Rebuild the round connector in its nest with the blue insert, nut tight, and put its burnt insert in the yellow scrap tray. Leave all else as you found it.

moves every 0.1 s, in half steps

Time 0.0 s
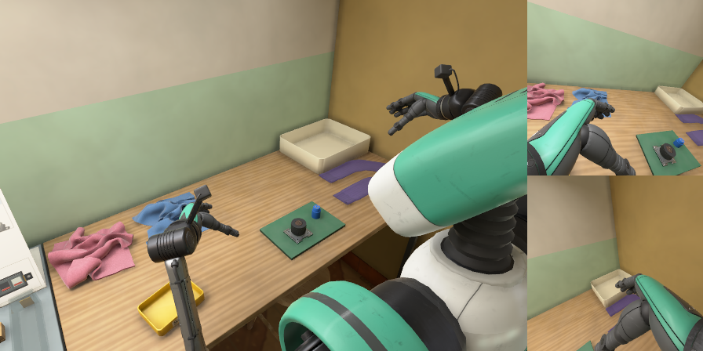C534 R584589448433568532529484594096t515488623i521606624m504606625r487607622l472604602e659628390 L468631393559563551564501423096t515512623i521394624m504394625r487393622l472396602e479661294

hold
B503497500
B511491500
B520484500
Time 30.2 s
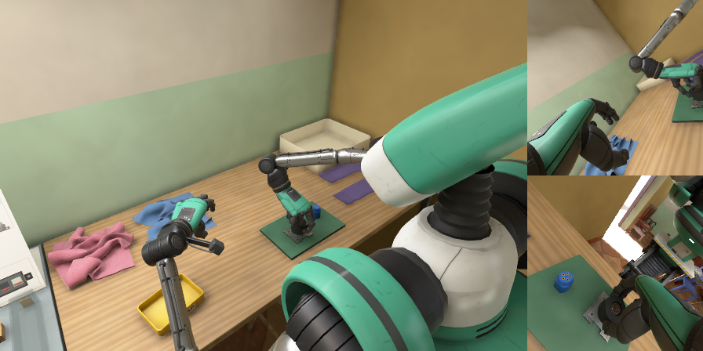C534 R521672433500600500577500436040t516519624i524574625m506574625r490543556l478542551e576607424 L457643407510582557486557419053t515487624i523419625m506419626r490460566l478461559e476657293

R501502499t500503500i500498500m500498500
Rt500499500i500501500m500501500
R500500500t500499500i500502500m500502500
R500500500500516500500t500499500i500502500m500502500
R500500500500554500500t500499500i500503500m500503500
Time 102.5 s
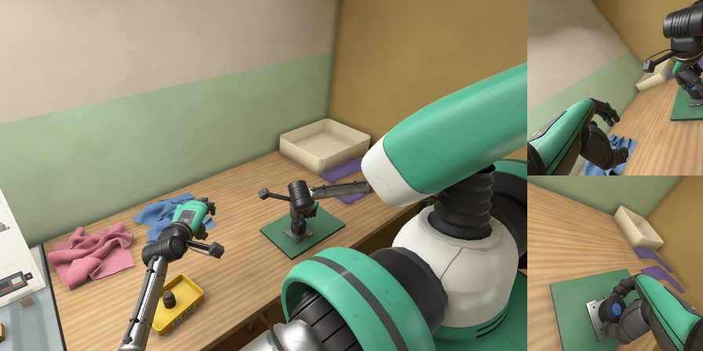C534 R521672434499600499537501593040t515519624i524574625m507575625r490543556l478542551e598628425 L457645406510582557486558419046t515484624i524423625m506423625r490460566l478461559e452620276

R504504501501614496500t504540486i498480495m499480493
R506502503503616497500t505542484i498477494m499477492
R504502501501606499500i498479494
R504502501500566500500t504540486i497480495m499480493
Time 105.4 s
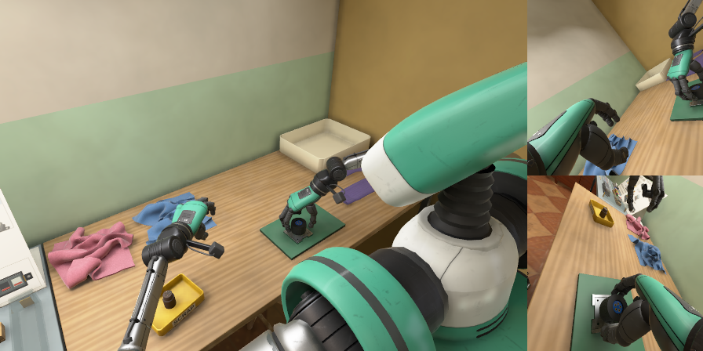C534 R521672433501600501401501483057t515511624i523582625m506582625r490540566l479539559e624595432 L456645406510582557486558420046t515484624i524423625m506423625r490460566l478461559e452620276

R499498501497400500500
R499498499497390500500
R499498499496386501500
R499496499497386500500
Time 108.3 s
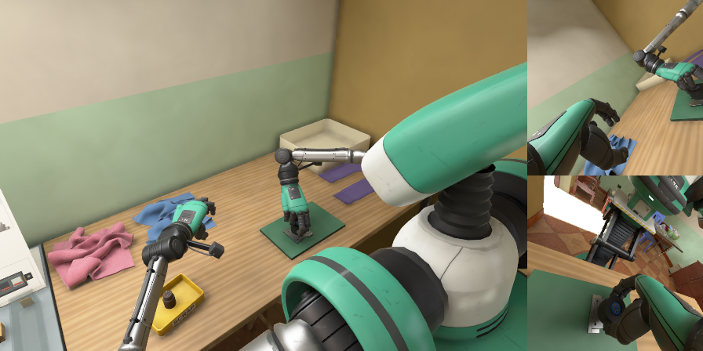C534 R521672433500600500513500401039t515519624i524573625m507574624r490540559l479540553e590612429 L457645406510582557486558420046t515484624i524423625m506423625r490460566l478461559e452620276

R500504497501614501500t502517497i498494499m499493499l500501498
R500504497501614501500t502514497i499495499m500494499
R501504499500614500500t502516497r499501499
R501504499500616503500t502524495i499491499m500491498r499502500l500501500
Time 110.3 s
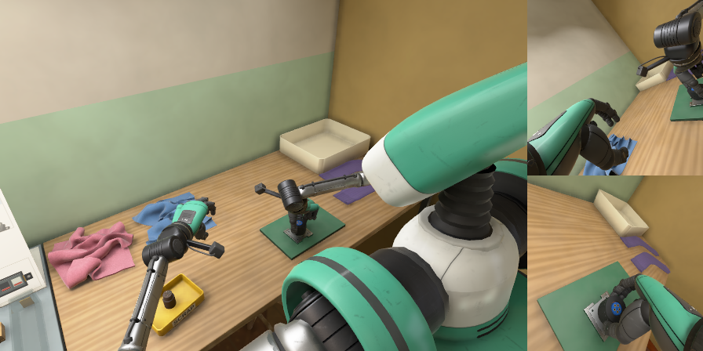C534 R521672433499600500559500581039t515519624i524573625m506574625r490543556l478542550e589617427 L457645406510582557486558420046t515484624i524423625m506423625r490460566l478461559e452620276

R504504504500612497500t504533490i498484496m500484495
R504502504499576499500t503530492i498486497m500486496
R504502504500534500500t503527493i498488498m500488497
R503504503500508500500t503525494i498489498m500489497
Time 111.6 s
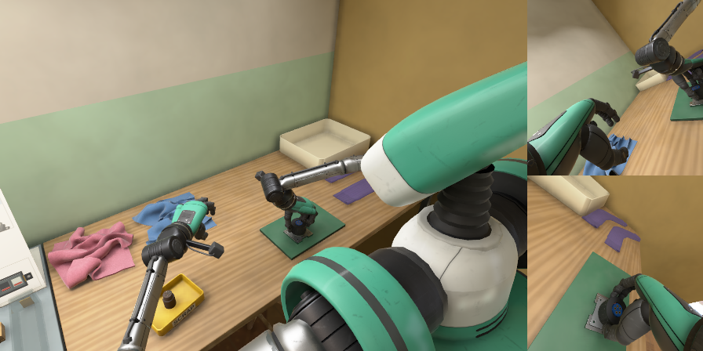C534 R521673434500600500584500555047t514514625i524576625m505577625r490543556l478542550e582608427 L456645406510582557486558420046t515484624i524423625m506423625r490460566l478461559e452620276

R503498497499388499500i500506500m501506500r500498506l501498505
R503498497499386499500t501496500r500498504l501498504
R501500499497388500500t500501500r500497504l501499506
R501502499497388500500r500498504l500499504
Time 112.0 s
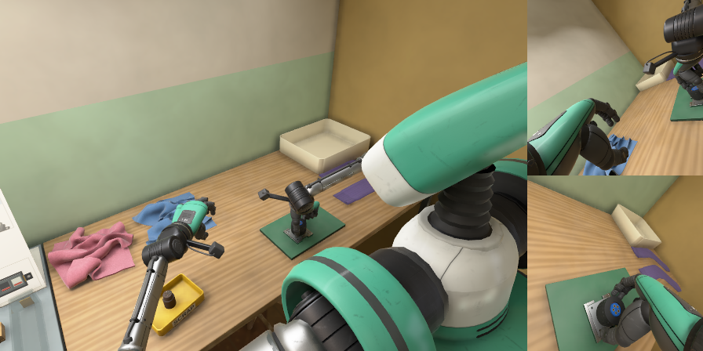C534 R521672434501600500520500598058t515509625i524582625m506582625r490541561l479540555e595602432 L457645406510582557486558420046t515484624i524423625m506423625r490460566l478461559e452620276

R501502499499388501500t500502500l500499504
R501502499499388501500l500500502
R500500500499388501500r500500502
R500500500497388500500
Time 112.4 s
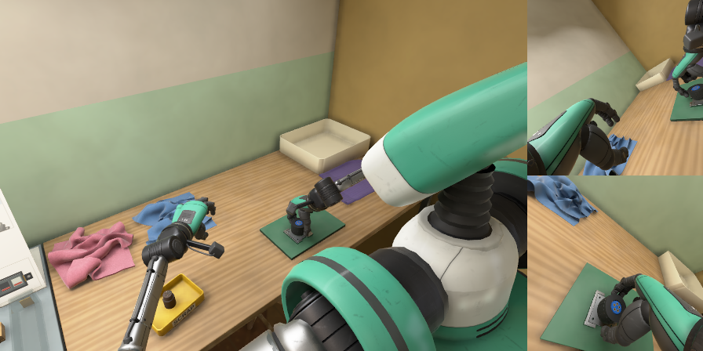C534 R521673434501600500445500583056t515511625i524582625m506582625r490539564l478539559e614599433 L457645406510582557486558420046t515484624i524423625m506423625r490460566l478461559e452620276

R501498499496388501500r500501501
R500498500496392501500r500501501
R500498503497400503500
R499498504497410503500
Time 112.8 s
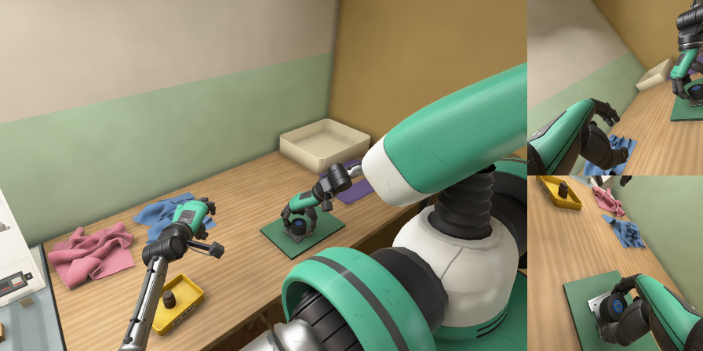C534 R522673433502600501403502522056t515511625i524582625m506583625r490540566l478539559e624595432 L457645406510582557486558420046t515484624i524423625m506423625r490460566l478461559e452620276

R499496504497416503500
R497496503496414501500
R499498501496404501500
R497498500496392501500
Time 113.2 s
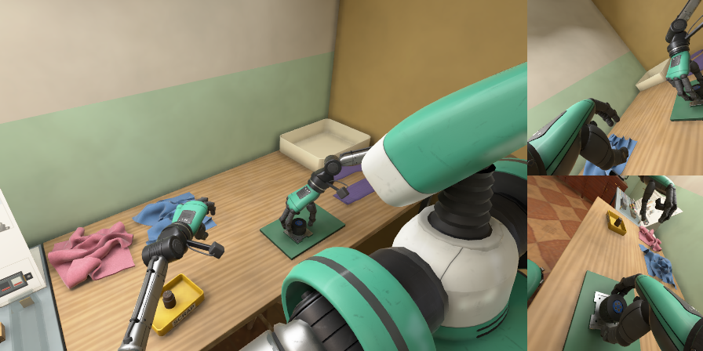C534 R522672434501600501408501462056t515511625i524582625m506583625r490540566l478539559e622599432 L457645406510582557486558420046t515484624i524423625m506423625r490460566l478461559e452620276

R497498500497386500500
R497498500497386500500
R499496499497386500500
R499496499497386500500
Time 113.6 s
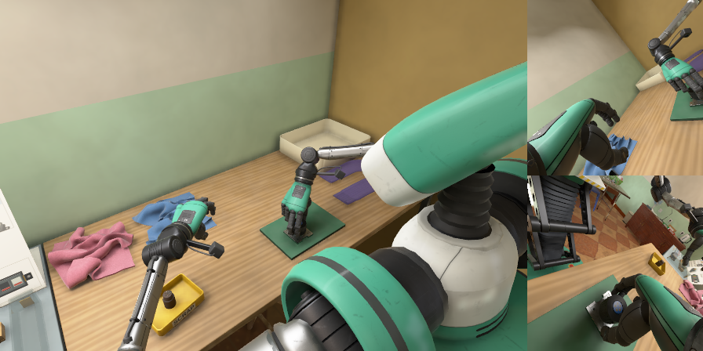C534 R522672434499600500462500408056t515511625i524582625m506583625r490540566l478539559e605607433 L456645406510582557486558419046t515484624i524423625m506423625r490460566l478461559e452620276

R499496499499386499500
R499498501500386497500
R499496501500386497500
R500496500501386496500
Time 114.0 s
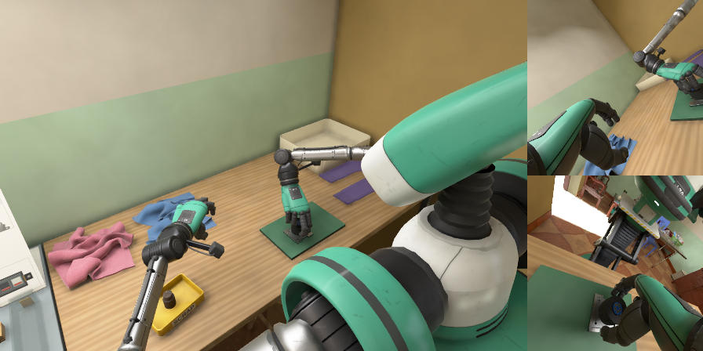C534 R521672434498600499539500408056t515511625i524582625m506583625r490540566l478539559e584608428 L456645406510582557486558419046t515484624i524423625m506423625r490460566l478461559e452620276

R500496500503388497500
R500498500501408499500
R500498500500448497500
hold
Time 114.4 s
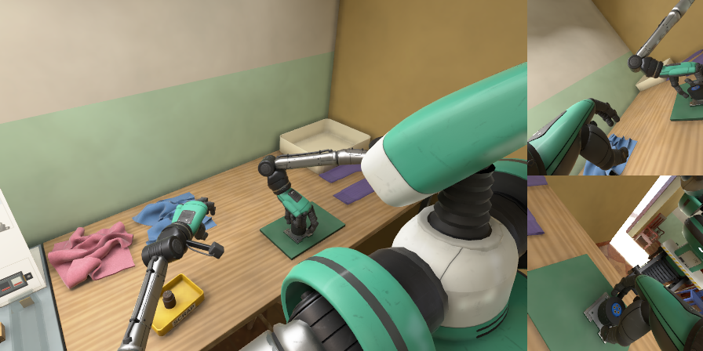C534 R521672433499600499585500447056t515511625i524582625m506583625r490540566l478539559e576607424 L456645406510582557486558420046t515484624i524423625m506423625r490460566l478461559e452620276

R501498501501498499500
hold
hold
Rt500502500i500498500m500498500
Rt500505500i500495500m500495500
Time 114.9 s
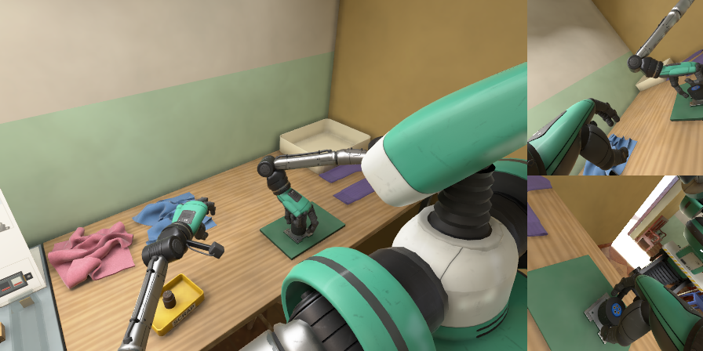C534 R522672433500600499585500448055t515512625i524581625m506582625r490540566l478539559e576606424 L456645406510582557486558420046t515484624i524423625m506423625r490460566l478461559e452620276

hold
R500500500t500505500i500495500m500495500
Rt500504500i500495500m500495500
Rt500499500i500495500m500495500
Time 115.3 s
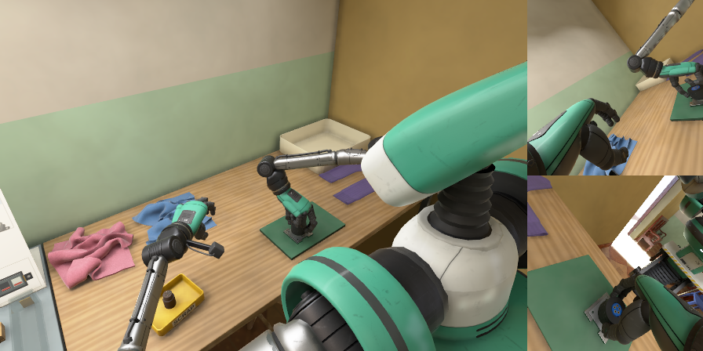C534 R521672434500600499585500448044t515516625i524574625m506575625r490540566l478539559e576607424 L456645406510582557486558420046t515484624i524423625m506423625r490460566l478461559e452620276

R500500500500502500500i500495500m500495500
Rt500507499i500497499m500497499
R500504500500506500500t502526495i499489498m500490497r500500498l501500498
R499506499501538501500t504542486i498482495m499482493r500500497
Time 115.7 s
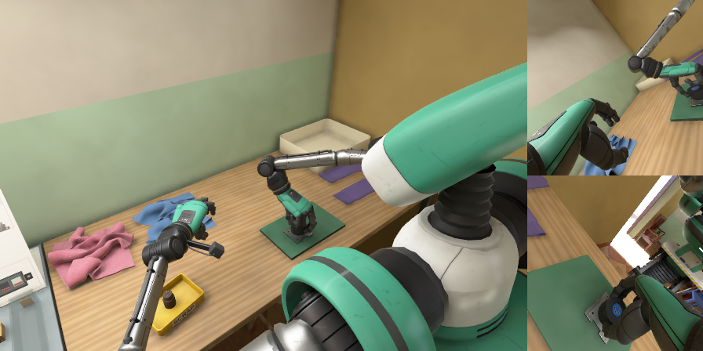C534 R521672434500600500583500445040t515518624i524572625m506573625r490540565l479539558e576607424 L457645406510582557486558420046t515484624i524423625m506423625r490460566l478461559e452620276

R500506497501580501500t505545483i498478494m499479492l501500497
R500508497500606500500t504545482i497476493m499477491r500500497
R500506497500612500500r500500497l501500498
R500506497500612500500r500500497l500500498
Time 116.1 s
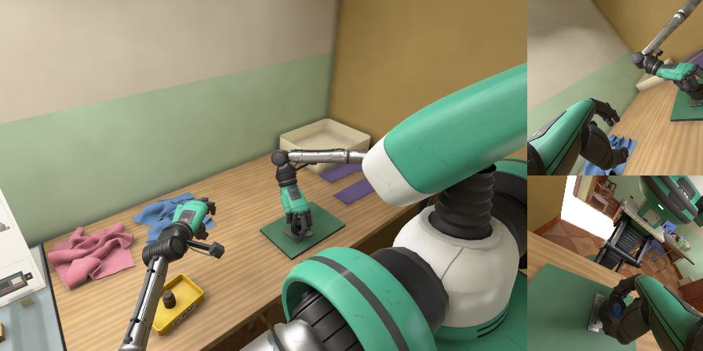C534 R522672433500600500527500404038t516519624i524571625m506573625r490540561l479539555e584611427 L457645406510582557486558420046t515484624i524423625m506423625r490460566l478461559e452620276

R500506497501612501500r500500497l500500498
R500508497500612503500
R500508497500612503500r500501497l500501498
R499506499500614500500
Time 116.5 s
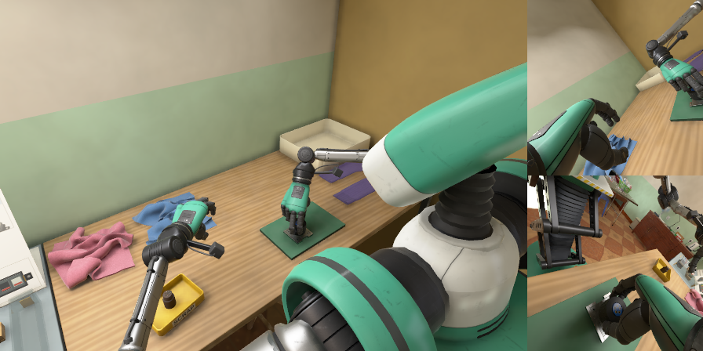C534 R521672433500600501453501412038t515519624i524571625m506573625r490540558l479540553e605615431 L457645406510582557486558420046t515484624i524423625m506423625r490460566l478461559e452620276

R499506499500614500500
R499506499501612501500t504545482r499501499l500501498
R500508500501612501500
R500508500501610501500
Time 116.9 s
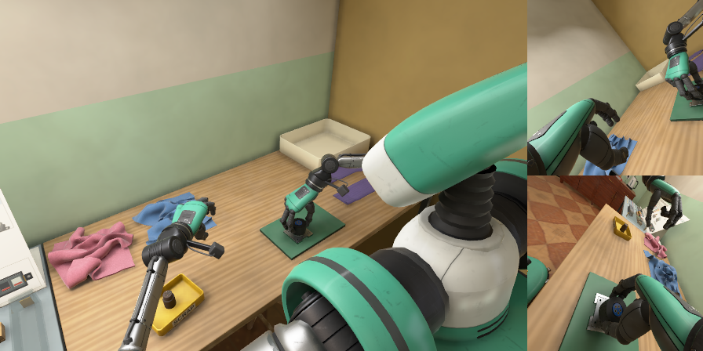C534 R521672433501600500404501471038t515519624i524571625m506573625r490541557l478541551e624614430 L457645406510582557486558420046t515484624i524423625m506423625r490460566l478461559e452620276

R501506501500608500500r500501499
R501506501500602500500
R501506501501590501500
R501508501503576500500
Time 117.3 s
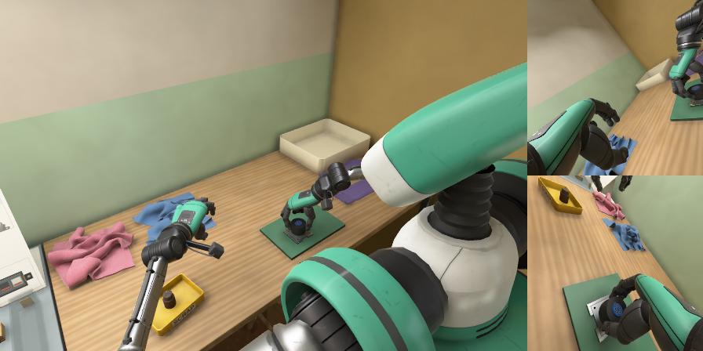C534 R520672433499600500406499535038t514519624i524571625m506573625r490542556l478541551e629613429 L456645406510582557486558420046t515484624i524423625m506423625r490460566l478461559e452620276

R501508501501568499500
R504508501501562499500
R504508501501560499500
R504508501500560497500
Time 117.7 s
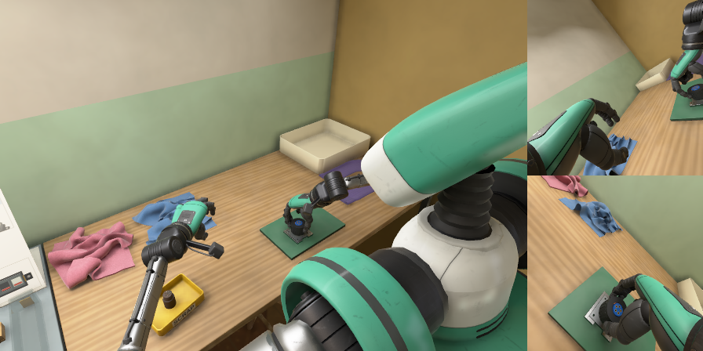C534 R520672433499600500429499571038t514519624i525571625m506574625r490542556l478541551e624617429 L456645406510582557486558420046t515484624i524423625m506423625r490460566l478461559e452620276

R504508501500562497500
R504506501501560499500
R504506501501560499500
R504508501500560497500t508544482i496477492r500501499
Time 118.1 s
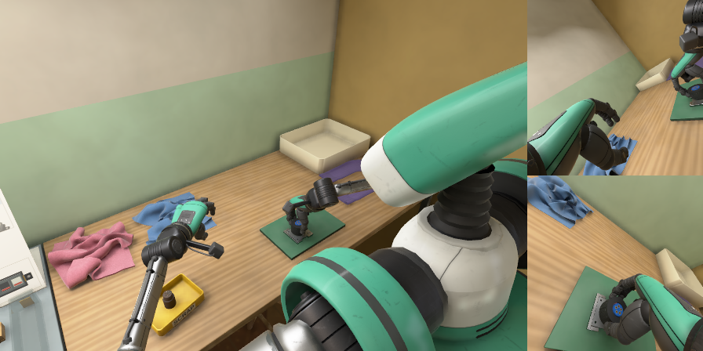C534 R520672434499600500463499593038t512519624i525571625m506574625r490542556l478541551e615622429 L456645406510582557486558420046t515484624i524423625m506423625r490460566l478461559e452620276

R506508503500562497500
R507506501500562497500
R506506500501562499500
R506508500501562499500t511545482m499476491
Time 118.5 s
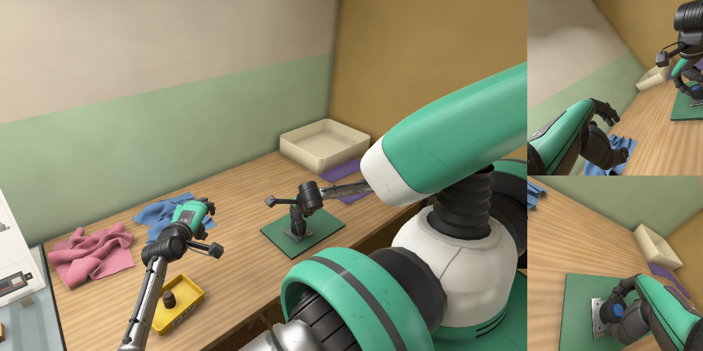C534 R520672434499600500503500600038t509519624i524570625m507574625r490543556l478541551e605627427 L456645406510582557486558419046t515484624i524423625m506423625r490460566l478461559e452620276

R507508499500562497500
R508506500500554497500t515545482m498475491
R510508499500534497500
Rt518545481
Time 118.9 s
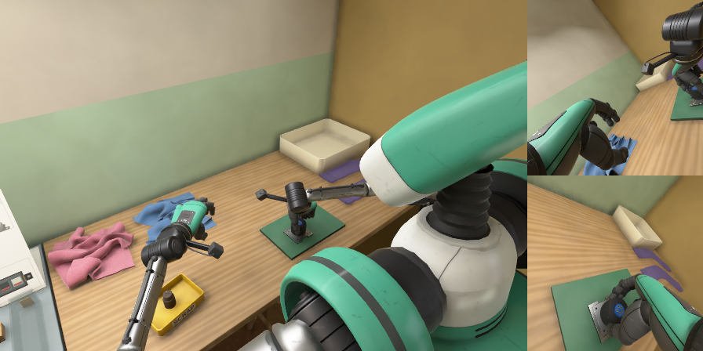C534 R520672434500600501530499595038t507520624i524570625m508575625r490543556l478541551e597630424 L456645406510582557486558419046t515484624i524423625m506423625r490460566l478461559e452620276

R511506497499506499500
R503498500500500500500t520545481m497474490
hold
hold
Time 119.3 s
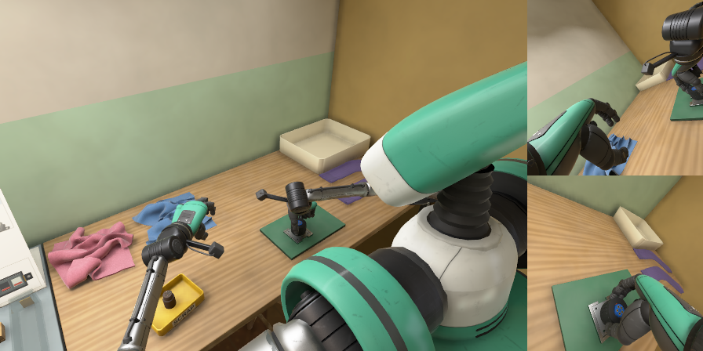C534 R519672434500600501528499596038t510519624i524570625m507575625r490543556l478541551e597630424 L456645406510582557486558420046t515484624i524423625m506423625r490460566l478461559e452620276

hold
Rt518546480
R501498499500500500500
hold
hold
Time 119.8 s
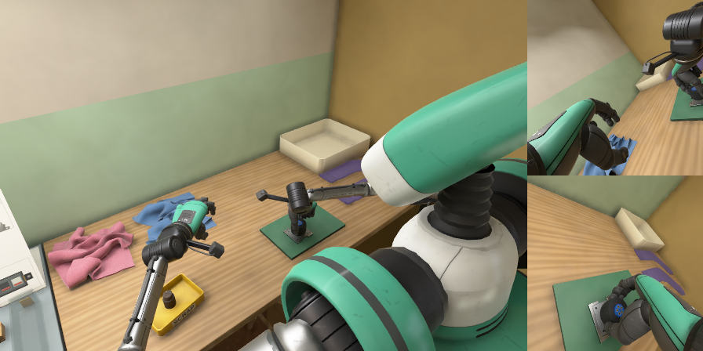C534 R519672434500600501526499596038t511519624i524570625m507575625r490543556l478541551e597630424 L457645406510582557486558420046t515484624i524423625m506423625r490460566l478461559e452620276

Rt518546480
R500498500500500500500
hold
Rt504542481i497478493m499472489
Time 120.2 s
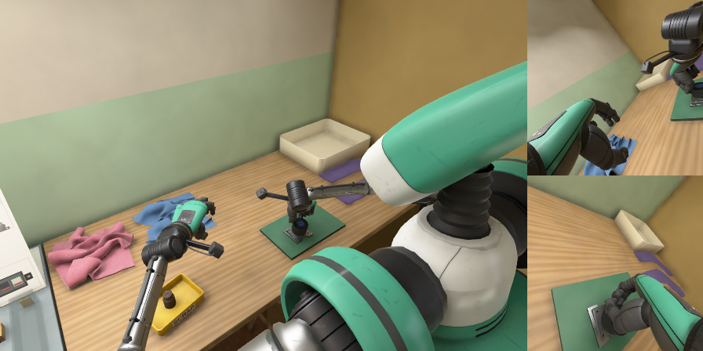C534 R519671436499600502526499596000t531556611i522557621m505564622r490543556l478541551e597629425 L456645406510582557486558419046t515484624i524423625m506423625r490460566l478461559e452620276

Rt491513495i499486496m500480493
Rt490505500
R500506483t491507498i499486495m500481493
Rt491509495i498485495m500480492
